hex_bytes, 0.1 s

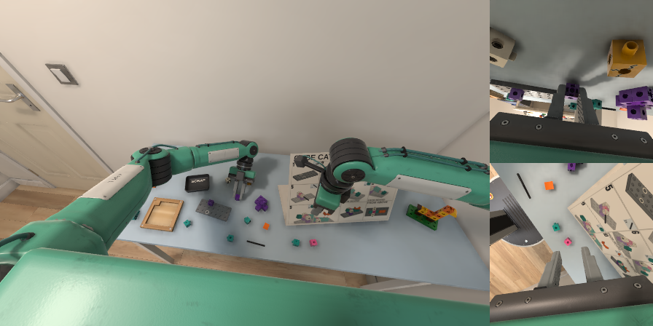R 213 483 237, 0 100 0, 44 0 90, 32. L -31 686 385, -20 71 -67, 96 0 -28, 19. Base. Head 6 50. Camera 1487, 0 77 64, 100 0 0

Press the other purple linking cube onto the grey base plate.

800800800800800800B617837EF7A484686076BFFB800800800800800
